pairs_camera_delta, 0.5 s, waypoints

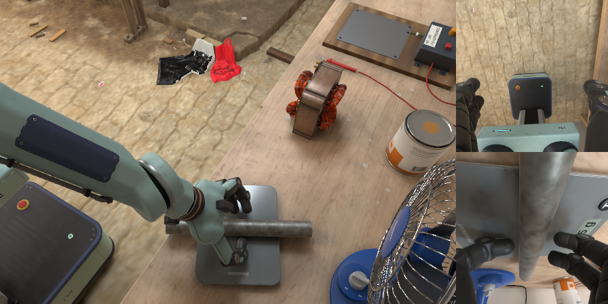R 31 155 741, 53 37 76, -2 -89 45, 50, tips 0 -36 159, 15 39 160, -15 34 160. L -519 -435 908, 0 56 83, 86 42 -29, 152, tips 0 92 177, 15 -91 178, -15 -91 178. Camera 734, 0 -56 -83

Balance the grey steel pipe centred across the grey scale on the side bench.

R: position x=-15 y=-47 z=-67 grip=+28 thumb thumb_x=+0 thumb_y=-17 thumb_z=+17 index index_x=+0 index_y=+9 index_z=+17 middle middle_x=+0 middle_y=+18 middle_z=+18 | L: position x=+0 y=+0 z=+0
